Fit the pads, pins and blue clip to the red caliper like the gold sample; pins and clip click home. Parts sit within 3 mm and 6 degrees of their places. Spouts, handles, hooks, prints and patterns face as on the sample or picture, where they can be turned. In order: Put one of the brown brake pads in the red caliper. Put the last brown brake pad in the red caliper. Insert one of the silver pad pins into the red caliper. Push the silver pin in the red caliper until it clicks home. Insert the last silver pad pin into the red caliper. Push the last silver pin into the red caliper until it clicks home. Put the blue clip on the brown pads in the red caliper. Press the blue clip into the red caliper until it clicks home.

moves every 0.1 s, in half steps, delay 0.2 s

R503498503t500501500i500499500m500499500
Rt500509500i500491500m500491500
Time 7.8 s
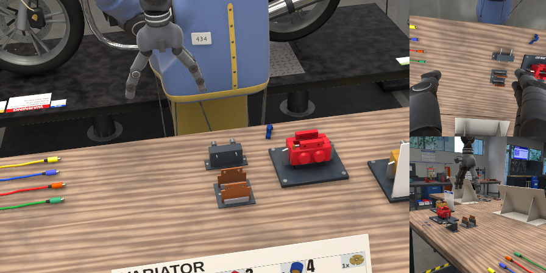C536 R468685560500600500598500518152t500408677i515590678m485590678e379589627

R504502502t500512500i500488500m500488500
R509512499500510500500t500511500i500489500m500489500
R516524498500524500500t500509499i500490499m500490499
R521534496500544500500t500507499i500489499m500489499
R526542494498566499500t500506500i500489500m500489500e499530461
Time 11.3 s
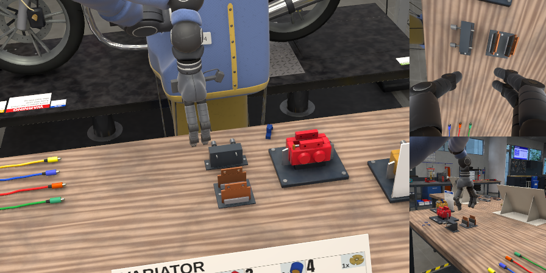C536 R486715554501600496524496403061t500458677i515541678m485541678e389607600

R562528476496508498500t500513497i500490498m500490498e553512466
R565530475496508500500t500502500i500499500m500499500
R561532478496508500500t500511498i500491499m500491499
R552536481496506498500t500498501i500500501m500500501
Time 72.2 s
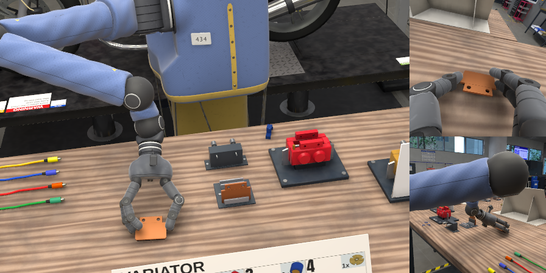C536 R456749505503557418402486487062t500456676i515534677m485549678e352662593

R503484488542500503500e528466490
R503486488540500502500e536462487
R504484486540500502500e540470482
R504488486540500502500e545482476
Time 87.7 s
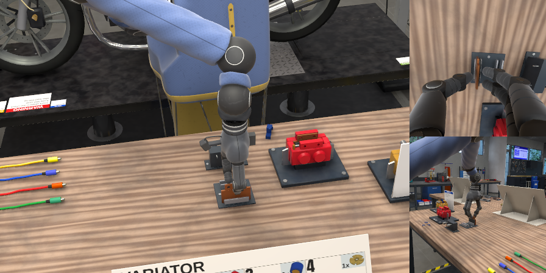C536 R509739528499600506485493599017t500479676i515518678m485520678e422617582

Ri500495500
R503498503t500504501i500495500m500496501
Rt500503501i500495500m500496501
Rt500504500i500495500m500496500
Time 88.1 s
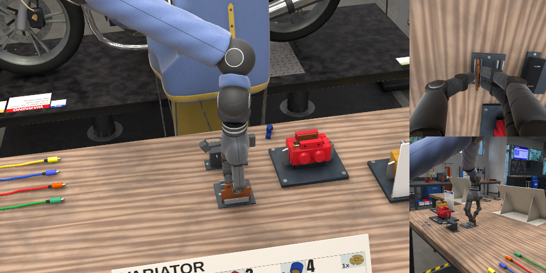C536 R509740529499600506485494599009t500483676i515513678m485516678e422618581

Rt500505500i500495500m500494500
Rt500503500i500499500m500494500
Rt500500499m500495500
Rt500507497i500493497m500496498
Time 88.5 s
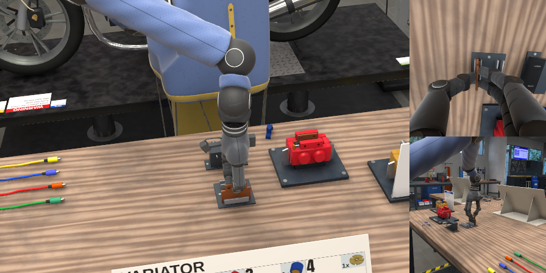C536 R509740529499600506485494599002t500486677i515510679m485511678e422618581

Rt500517492i500486494m500490494
Rt500526487i500479490m500484491
Rt500526486i500479489m500482490
hold
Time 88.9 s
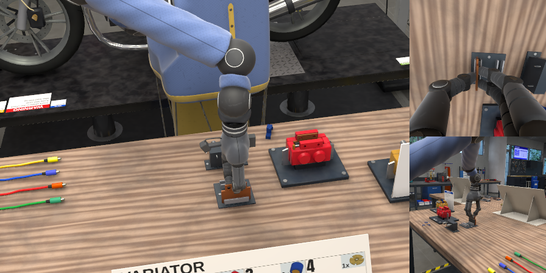C536 R509740529499600506485493599000t500487676i515508678m485509678e422618581

R501494503
R501492503i500479490m500482491
R501482503
R503470503
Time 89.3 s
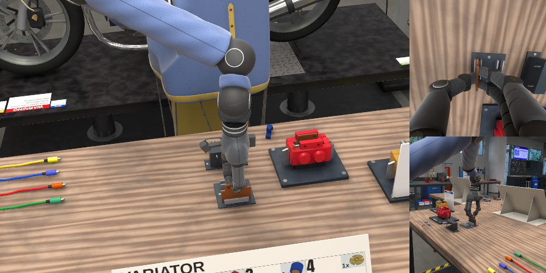C536 R509740529499600506485493599000t500488676i515508678m485509677e422618581

R503450503
R503430503
R505410504e509458530
R509398508e516452535
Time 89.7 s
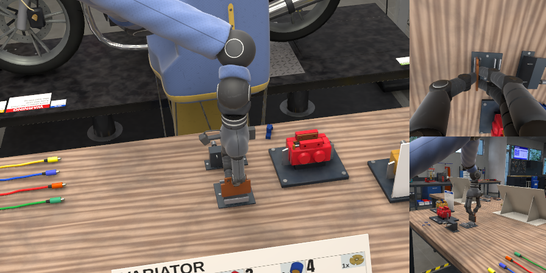C536 R509732529499600506486494599000t500488676i515508678m485509677e422615583

R530408521497500501500e526458531
R559436540e538472518
R580468553497500501500e547486507
R592486560e553494498
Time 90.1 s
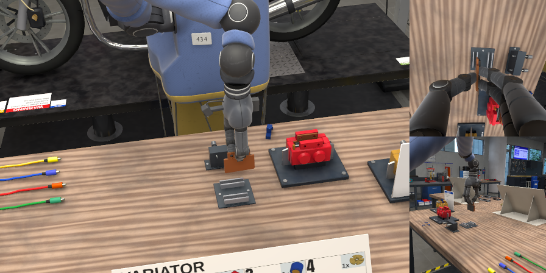C536 R514714531499600505485495599000t500488676i515508678m485509677e424605590

R593496563e554500497
R594498566498500499500e556502496
R592498565e556504496
R593496563498500499500e560504497
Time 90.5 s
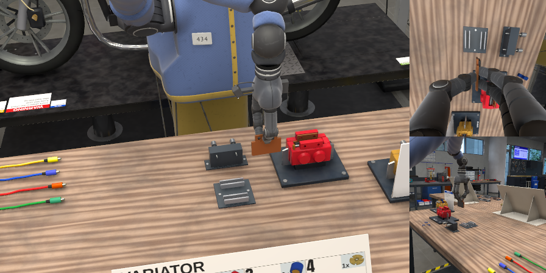C536 R535711545499600503485496599000t500488676i515508678m485509677e438602592

R589500561498500499500e562506498
R584500557e559508499
R569502547e548508499
R552506537e538510497
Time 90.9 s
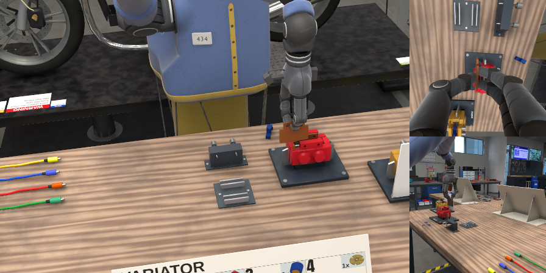C536 R551712556499600502486498599000t500488676i515508678m485509677e448602592

R533506525e524510495
R516504513
hold
hold
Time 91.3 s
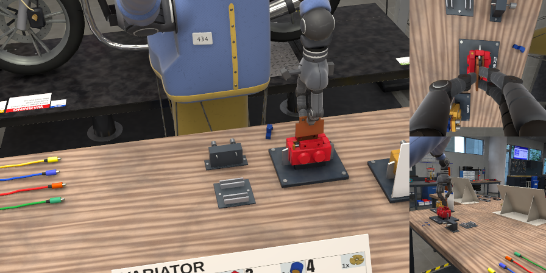C536 R561713563499600502486498599000t500488676i515508678m485509677e457603592

hold
hold
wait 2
Ri500478489
hold
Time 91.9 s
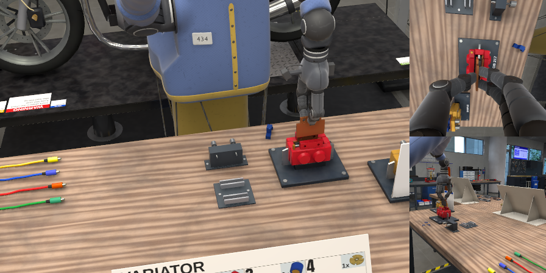C536 R561713563499600502485498599000t500488676i515508678m485509677e457604592

hold
R503502503497504501500
R503510503495506502500
R504516502495506502500
R503518499
R503518497
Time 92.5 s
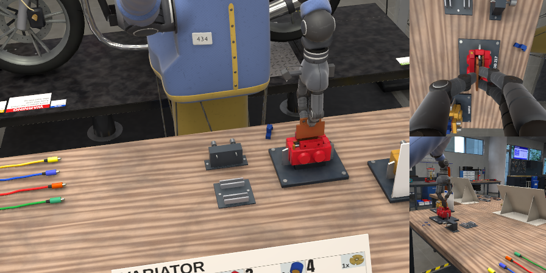C536 R561715563498600500488500599000t500488676i515508678m485509677e458604592

R502518494
R503522499
R502522501
R501520503502500501500
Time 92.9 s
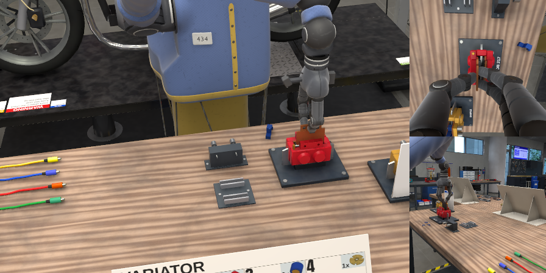C536 R561720561498600500489500599000t500488676i515508678m485509677e459606590

R502516501504500502500
R502512501506500500500
R502510501506500500500
R501508503
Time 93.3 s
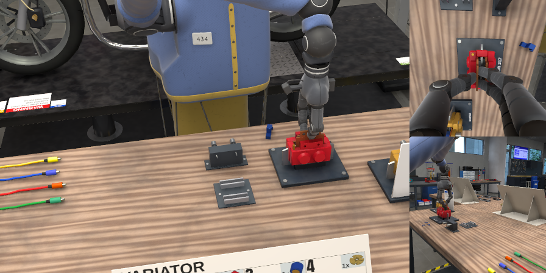C536 R561724561497600502489498599000t500488676i515508678m485509677e459609588

R503506503502500501500
hold
hold
Rt500519491i500483492m500486494
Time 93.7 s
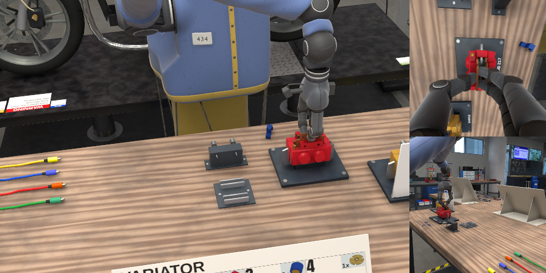C536 R561726561497600505489495599000t500488676i515508678m485509677e460611587

R503500503t500506497i500494497m500495498
Rt500499500i500501500m500501500
R503498503t500498500i500502500m500502500
R501496503t500497500i500503500m500503500
R501492503t500496500i500503499m500503499
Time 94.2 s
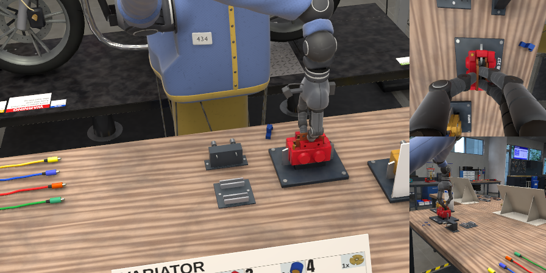C536 R561726561497600505489495599000t500487676i515509678m485511678e460611587

R496478505t500486500i500515499m500512499e498488510
R485468509t500480500i500521500m500520500
R461466520500510500500t500484501m500518501
R438470528500522500500
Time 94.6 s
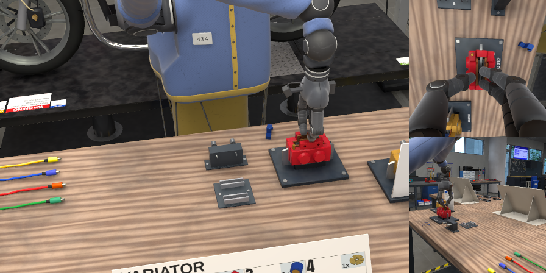C536 R561723561497600505489495599017t500478676i515518678m485518677e458609588

R416482534498538499500
R408494537498550499500t500499500i500502500e394508490
R405500540497558501500e393510492
R407498541497560501500e395508501
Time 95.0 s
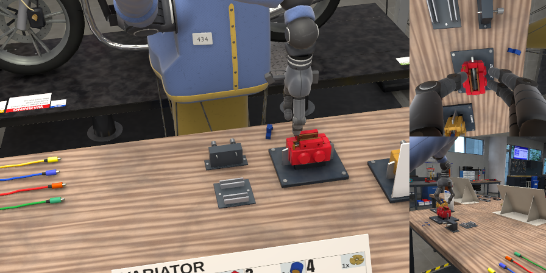C536 R546718567499600504509496599044t500466677i515532678m485533678e438608588

R406498543497560501500e401486523
R406500543499560502500e405486529
R409512540499560502500e411504515
R418532535499558502500e420526499
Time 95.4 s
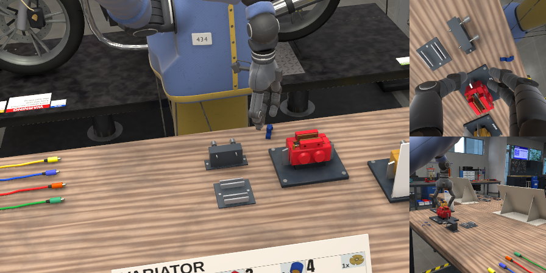C536 R528719574501600501546498589045t500466677i515533678m485533678e422607590

R440552524499550502500
R464566518499538502500
R485562511499522502500
R492544508499508502500
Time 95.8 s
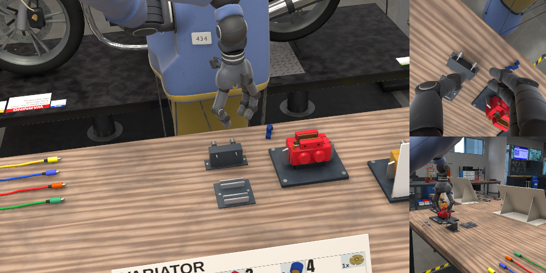C536 R510727581501600500580499560045t500466677i515533678m485533678e404613589

R498522506
R498510504
hold
hold
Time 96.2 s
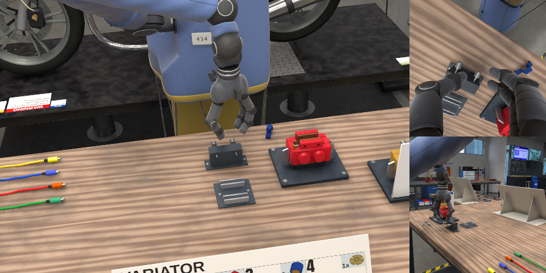C536 R508736582500600499584500555045t500466677i515533678m485533678e404616587

R503498503
Re499498502
hold
hold
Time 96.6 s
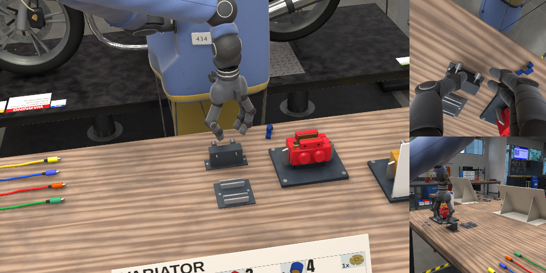C536 R508736582500600499584500555045t500466677i515533678m485533678e404617586

hold
hold
R499498502
hold
hold
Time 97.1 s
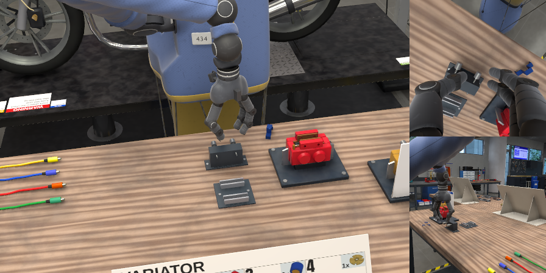C536 R508736582500600499584500555045t500466677i515533678m485533678e404616587

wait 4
R502500501t500505500i500495500m500495500
R502504501
R503510503t500505500i500495500m500495500
R503514503t500505500i500495500m500495500
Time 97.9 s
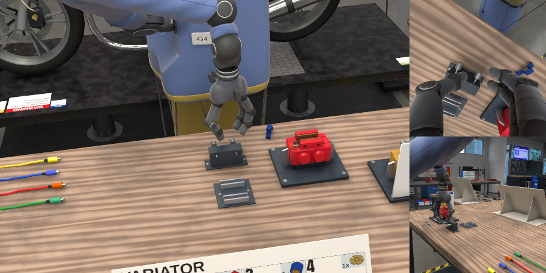C536 R508736582500600499584500555041t500468677i515531678m485531678e404616587

R503518503t500505500i500495500m500495500
R501518503t500505500i500495500m500495500
R501518503t500505500i500495500m500495500
R502516501500500500500t500505500i500495500m500495500
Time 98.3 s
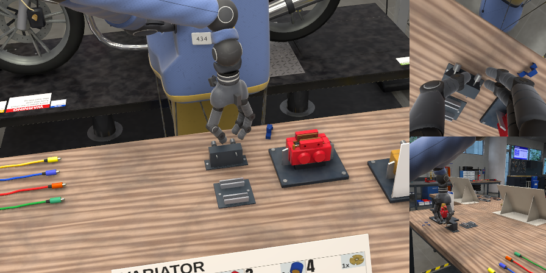C536 R508740582500600499584500555028t500474677i515525678m485525678e405618585

R503512503t500505500i500495500m500495500
R503506503t500505500i500495500m500495500
R501502503t500505500i500495500m500495500
Rt500505500i500495500m500495500
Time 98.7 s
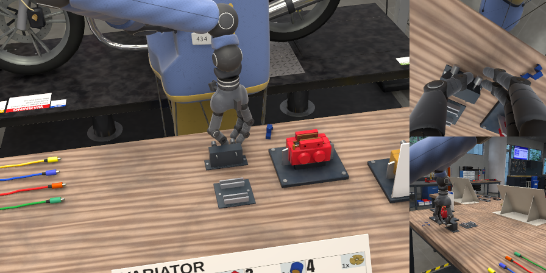C536 R508744582500600499584500555015t500481677i515519678m485519678e406621583

Rt500505500i500495500m500495500
Rt500501500i500495500m500499500
Rt500499500i500495500
Ri500495500m500500499
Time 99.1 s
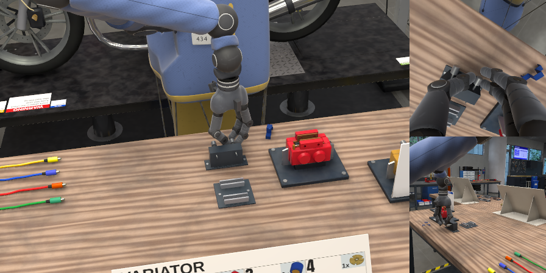C536 R508744582500600499584500555008t500485677i515514678m485516679e406621583

Ri500495500
Rt500506498i500498499m500495498
Rt500510496i500496497m500491497
Rt500513495i500494496m500489496
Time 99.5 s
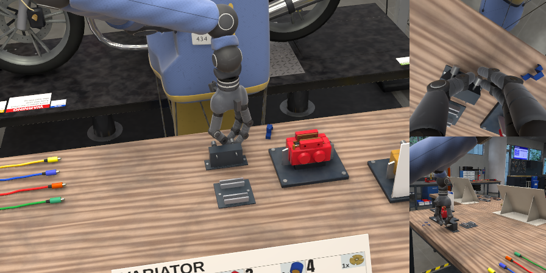C536 R508744582500600499584500555006t500484677i515508678m485516678e406621583

Rm500489496
R503498503t500509496i500497499m500488496
R502498505t500508497
R501498509m500487495
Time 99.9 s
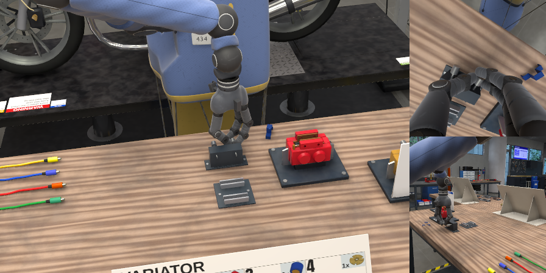C536 R508744582500600499584500555000t500488676i515503675m485517678e406621583

R500496520e497498503
R498496530e496494505
R495498542e496496505
R494498550
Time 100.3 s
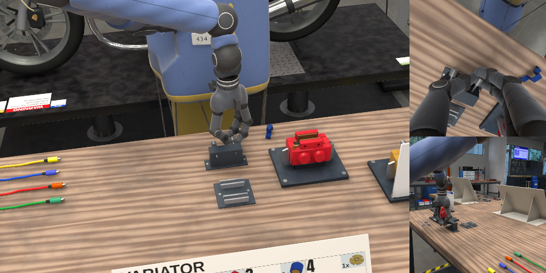C536 R507744585500600499584500555000t500488676i515503675m485517678e406620584

R498494556
R506486557
R531468544502498501500
R562454524e551470508
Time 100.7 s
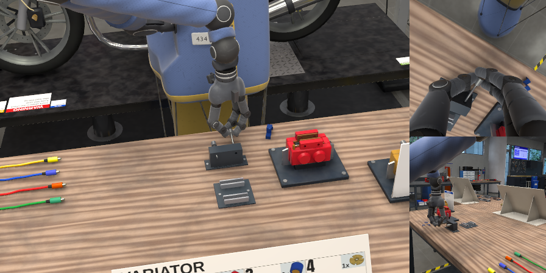C536 R507743595500600499584500555000t500488676i515503675m485517678e405619585

R587460509m500486495e575472501
R602476500502498501500e590486492
R606484497e593496490
R606486495500496500500e595498492
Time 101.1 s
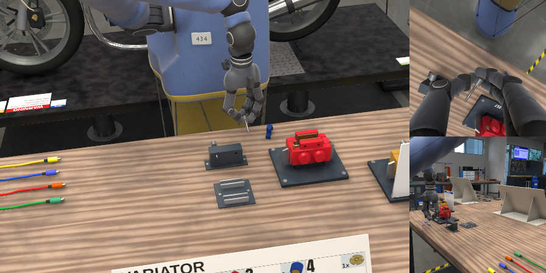C536 R523736599500600500583500556000t500488676i515503675m485517678e422612585

R604486496e591498495
R603488498499498497500e590500499
R598488498499498497500e584500503
R588488496
